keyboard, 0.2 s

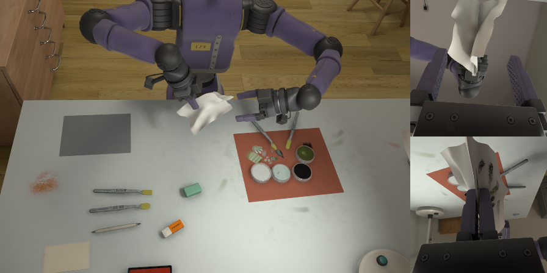R 43 772 616, 42 91 -5, 9 1 100, 2. L 169 760 605, -90 42 9, -9 0 -100, 68. Camera 958, 8 83 55, 100 -9 0

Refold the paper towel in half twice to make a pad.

R> x2 L> d4 f23
